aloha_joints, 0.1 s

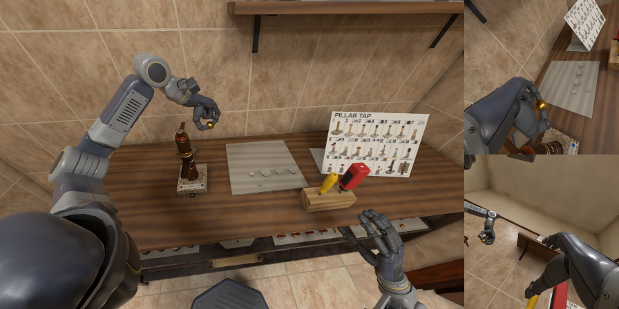R joints 84 -6 -34 87 127 -103 -97, 377 -236 175, 70 71 7, -12 2 99, 96, tips 15 -12 123, 21 106 124, 4 106 125, -13 107 122, -28 104 102. L joints 56 83 -52 91 84 -89 14, 521 241 303, -6 -16 -99, -94 35 0, 10, tips 18 -30 107, 18 -63 108, 6 -45 62, -10 -43 56, -22 -42 51. Torso joints 548. Base. Head 18 44. Camera 111 26 613, 68 22 -70, 31 -95 0
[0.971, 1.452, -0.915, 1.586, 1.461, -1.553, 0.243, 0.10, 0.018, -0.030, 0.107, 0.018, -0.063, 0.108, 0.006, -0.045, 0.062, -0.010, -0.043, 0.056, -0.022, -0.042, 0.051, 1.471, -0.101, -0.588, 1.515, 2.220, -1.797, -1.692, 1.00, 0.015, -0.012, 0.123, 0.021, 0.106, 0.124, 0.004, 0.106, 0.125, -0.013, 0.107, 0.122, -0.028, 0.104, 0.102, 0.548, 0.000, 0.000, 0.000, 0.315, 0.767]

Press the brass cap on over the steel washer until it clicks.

[1.051, 1.458, -0.861, 1.506, 1.568, -1.623, 0.034, 0.00, 0.019, -0.041, 0.101, 0.020, -0.052, 0.102, 0.006, -0.045, 0.063, -0.010, -0.043, 0.056, -0.022, -0.042, 0.051, 1.471, -0.100, -0.588, 1.511, 2.219, -1.798, -1.695, 1.00, 0.015, -0.012, 0.123, 0.021, 0.106, 0.124, 0.004, 0.106, 0.125, -0.013, 0.107, 0.122, -0.028, 0.104, 0.102, 0.549, 0.000, 0.000, 0.000, 0.314, 0.767]
